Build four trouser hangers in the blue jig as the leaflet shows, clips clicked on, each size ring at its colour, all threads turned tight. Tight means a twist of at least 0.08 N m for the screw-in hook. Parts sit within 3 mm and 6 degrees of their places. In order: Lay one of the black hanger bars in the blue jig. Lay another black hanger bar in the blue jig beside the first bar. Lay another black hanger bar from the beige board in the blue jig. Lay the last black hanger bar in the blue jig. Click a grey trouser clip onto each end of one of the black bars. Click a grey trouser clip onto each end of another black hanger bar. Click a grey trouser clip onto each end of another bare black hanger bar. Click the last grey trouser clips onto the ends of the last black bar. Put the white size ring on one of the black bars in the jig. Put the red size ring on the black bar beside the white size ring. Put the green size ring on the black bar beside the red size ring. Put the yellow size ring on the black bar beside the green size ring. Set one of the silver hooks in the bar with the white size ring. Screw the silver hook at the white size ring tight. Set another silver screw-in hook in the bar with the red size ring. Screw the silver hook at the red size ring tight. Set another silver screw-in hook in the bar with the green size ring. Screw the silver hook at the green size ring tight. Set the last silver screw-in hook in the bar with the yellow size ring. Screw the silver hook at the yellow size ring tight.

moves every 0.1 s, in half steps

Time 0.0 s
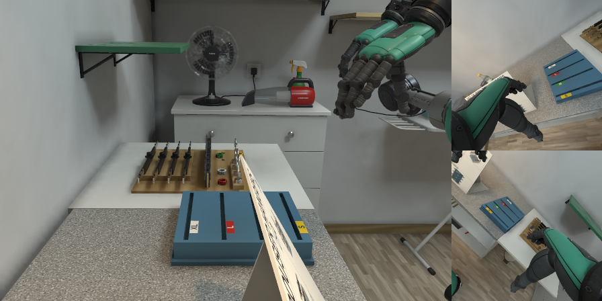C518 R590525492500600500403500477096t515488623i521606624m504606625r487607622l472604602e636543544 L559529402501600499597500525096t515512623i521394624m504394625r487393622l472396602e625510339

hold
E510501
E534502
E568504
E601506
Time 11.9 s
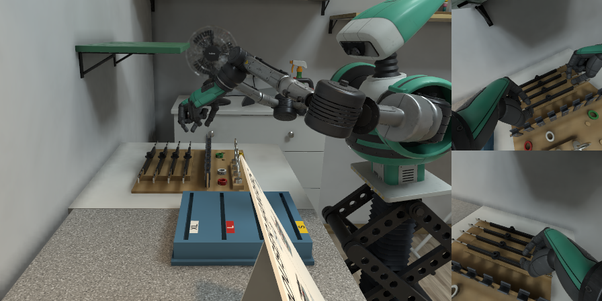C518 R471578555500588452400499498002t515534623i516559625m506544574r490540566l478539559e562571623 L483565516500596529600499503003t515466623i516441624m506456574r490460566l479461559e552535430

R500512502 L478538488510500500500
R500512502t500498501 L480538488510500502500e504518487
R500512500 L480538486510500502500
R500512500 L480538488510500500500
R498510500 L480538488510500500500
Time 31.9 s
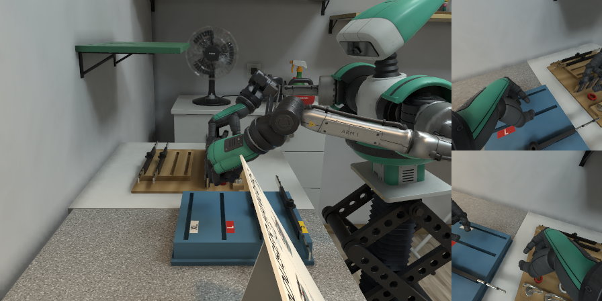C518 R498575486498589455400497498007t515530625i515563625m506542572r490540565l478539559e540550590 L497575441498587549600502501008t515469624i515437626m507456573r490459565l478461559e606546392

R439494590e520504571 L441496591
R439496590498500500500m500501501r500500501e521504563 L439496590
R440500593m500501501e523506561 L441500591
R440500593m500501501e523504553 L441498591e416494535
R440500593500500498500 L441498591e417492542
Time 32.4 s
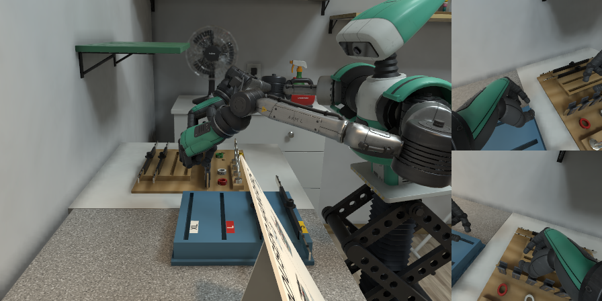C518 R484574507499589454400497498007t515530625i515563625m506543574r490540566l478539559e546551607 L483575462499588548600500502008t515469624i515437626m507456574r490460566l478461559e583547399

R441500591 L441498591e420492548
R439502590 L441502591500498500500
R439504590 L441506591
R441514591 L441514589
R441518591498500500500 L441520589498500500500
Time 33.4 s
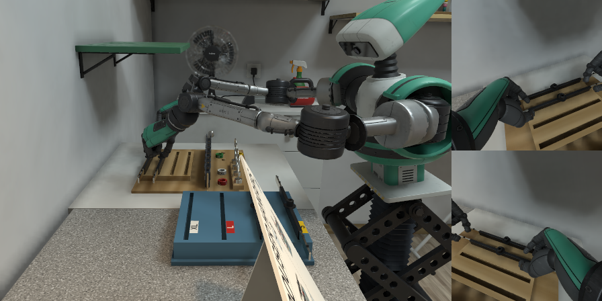C518 R453585553501588453400500497008t515530625i515563625m506543574r490540566l478539559e552556616 L453585508499589546600500502008t515469624i515437626m507456574r490460566l478461559e549548434

R483514527 L483516525
R494504509 L495506507
R500500502 L500502500500500500500
hold
L500500500
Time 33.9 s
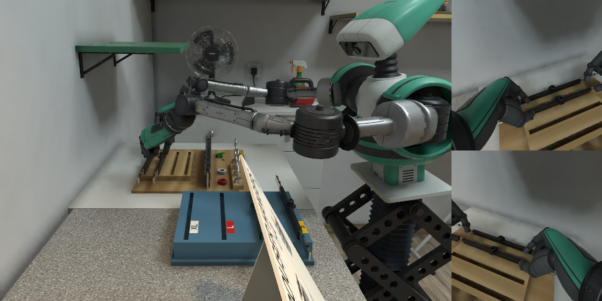C518 R451586555501588453400499497008t515530625i515563625m506543574r490540566l478539559e552557616 L451587510499589546600500503008t515469624i515437626m507456574r490460566l478461559e547549439

hold
hold
hold
R500514498500500498500 L500514500
R498532498t500503500i500497500e499504496 L500530500t500498500i501504500
R498546498t500506500i501495500 L500544500t500496500i501506500
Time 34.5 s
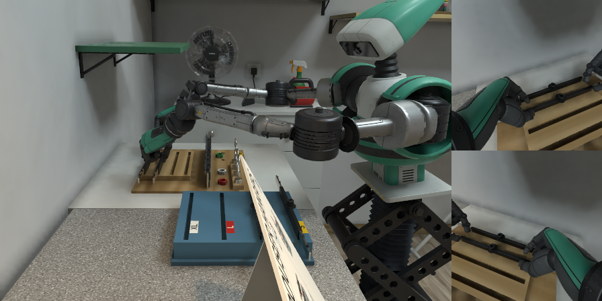C518 R451590555502588453400500497005t515532625i515561625m506543574r490540566l478539559e551558615 L451591510499589546600500503006t515468624i516439626m507456574r490460566l478461559e547550439

R500544500 L500542498t500496500i501506500
R502530500t500505500i501495500 L502530498t500496500i501506500
Rt500505500i500495500 Lt500496500i501506500
Rt500501500i500497500 Lt499498500
Rt500508497i501493497m500500499r500500499 Lt500493498i501509497m500501499
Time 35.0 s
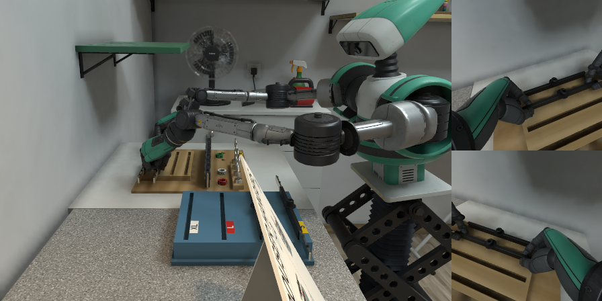C518 R451595555502588453400500497000t515536625i516557626m506543574r490540566l478539559e552560615 L451596510499589546600500503000t515465625i517445627m507456574r490460566l478461559e547553439

Rt502516494i503485494m500500497r500500497l501500497 Lt501485494i502516492m500500497r500500497l501500497
Rt503522491i504480491 L500500502t503479491i504521489
R500496500t502521491m500500497r500500497 L500498500m500500497r500500497
R500486500t502521491i504480491m500500497r500500497l501500498 L500486500t502479492i504521491m500500497r500500497l501500498
R500474500m500500497l501500498 L502474500m500500497l501500498
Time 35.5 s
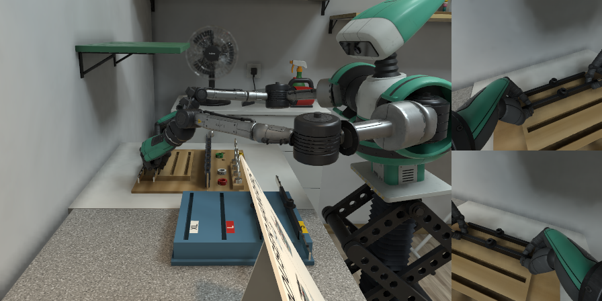C518 R451594555502588453400500497000t515538624i516555625m506544569r490540561l479539556e552559615 L451594510499589546600500503000t515463624i516446625m507456569r490460561l479461556e547552439

R500466500m500500497r500500497l500500498 L502464500m500500497r500500497l500500498
R503462494m500500497l500500498 L503462494t502481492i504522490m500500497r500500497l500500498
R516460470m500500497r500501497l500500498 L513460472
R527458444502500500500 L527460444m500500497r500499498l500499498e525480442
R539460422m500500497r500501498l500501498e493480495 L539460422e536482423
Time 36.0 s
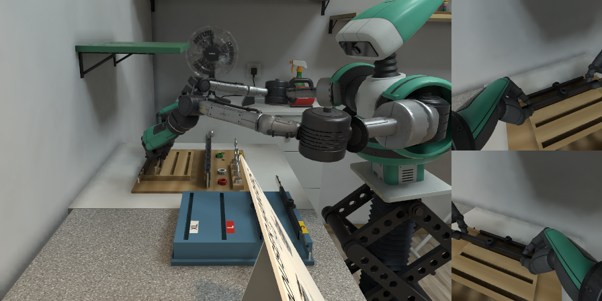C518 R453585550502589454400500497000t515538624i516555625m506544566r490541558l479539553e551556615 L453586505499589546600500503000t515463624i517446626m507456566r490460558l479460553e549548433

R543460408e490478488 L545462411e545486419
R548466403 L548466405502500500500m500499498r500499499l500499499e553492420
R548474403500498498500m500501499r500501499l500501499 L548474403e559496423
R548480403 L548482403e562500430
R547486401502498500500 L549490401r499499499l500499499e563502436
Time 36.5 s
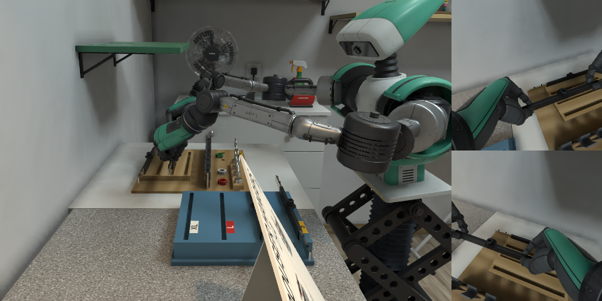C518 R467577523502589455400500497000t515538624i516555625m506545563r490542556l478541551e548552610 L466578478498588547600500504000t516463624i517446626m507455563r490459557l478459552e563546413

R549494399t502520492r499501499l500501500 L549494401e568504441
R549498399 L549498401502502498500e571504446
R549496399 L549498401
R549500399 L549502401
R549500399 L549502401
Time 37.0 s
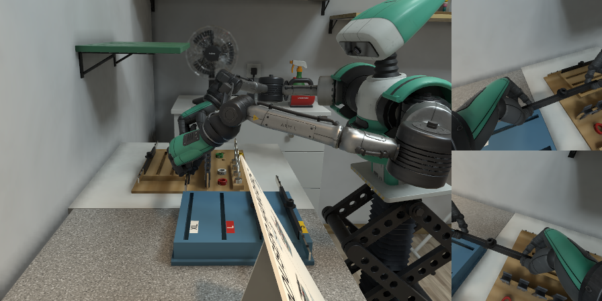C518 R479577498501589455400500497000t515538624i516555625m506545563r490543556l478542551e542551598 L479578453499587548600500503000t515463624i517446626m507455563r490458556l478458551e581547400

R549500401502500498500 L549502401
R549502401e483490426 L549504401
R547506401e487490424 L549508401502500498500
R547512401e492494423 L548514403
R548516403 L546516403
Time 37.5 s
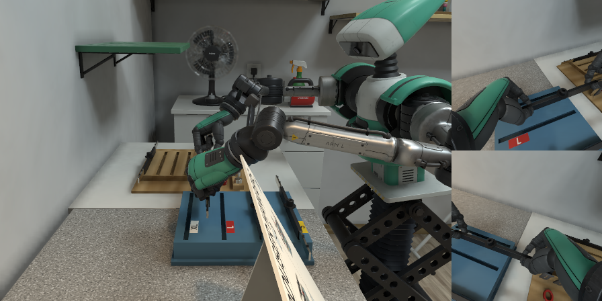C518 R490578475502590456400500497000t515538624i516555625m506545563r490543556l478542551e539549579 L490580430499587550600499504000t515463624i517446626m507455563r490458556l478458551e599548393

R546520405502500500500 L546522405
R543522412 L543522412
R530516438e506494446 L530518438
R516508468e503486474 L516508468
R506500491e501482492 L506502491500502500500
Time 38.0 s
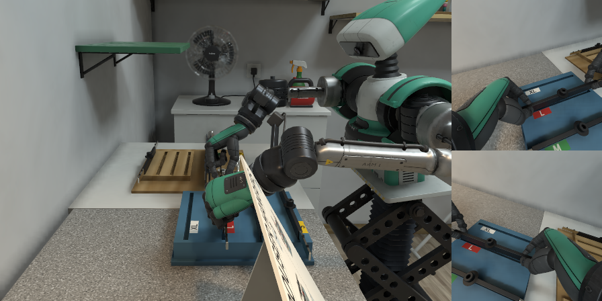C518 R499583457501590457400500497000t515538624i516555625m506545563r490543556l478542551e540548563 L499585411499587550600499504000t515463624i517446626m507455563r490458556l478458551e608547392

R502500498e500486498
Re500490500 L500500500
hold
R500498498
hold
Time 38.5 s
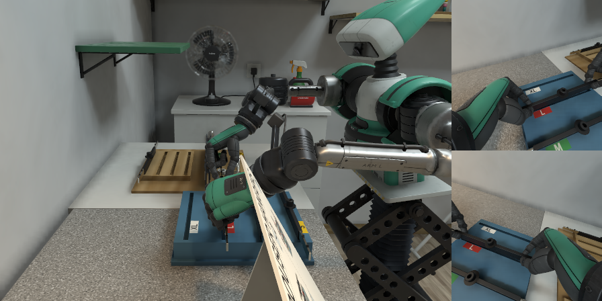C518 R499583456502590457400500497000t515538624i516555625m506545563r490543556l478542551e540547563 L499585411499587550600499503000t516463624i517446626m507455563r490458556l478458551e608547392

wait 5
L501498504
Lt503481493r500499500
hold
hold
R502504498501500506500 L500506502501500504500
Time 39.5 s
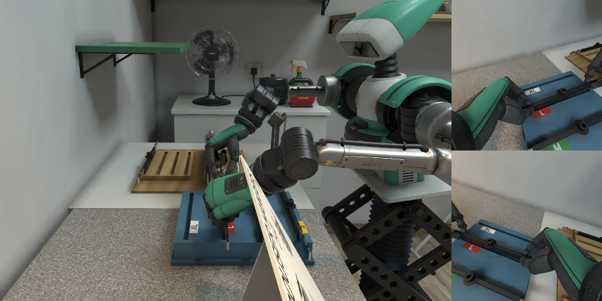C518 R499583457501590457400500497000t515538624i516555625m506545563r490543556l478542551e540547563 L499585411499587550600500503000t516463624i517446626m507455563r490457556l478458551e609547392

R504508499502500509500 L500512502502502509500
R504510499501500506500 L500514502
R504512499 L500514502
R502514498 L500514500
R501514496 L500514500
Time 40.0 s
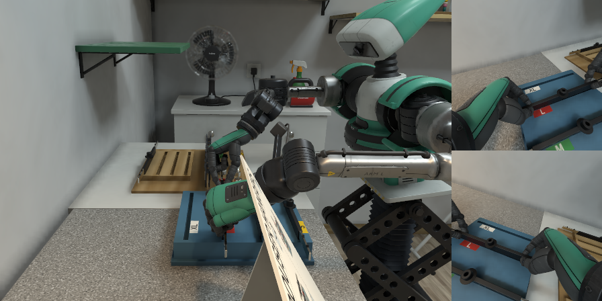C518 R500586457498591458400496497000t515538624i516555625m506545563r490543556l478542551e540548563 L499588411496586551600503502000t516463624i517446626m507455563r490457556l478458551e609547392

R500518498498500502500 L500512500498500502500
R502522502494500501500 L501510504494500501500
hold
hold
hold
Rt501510497i502489496 Lt501490497i501511496
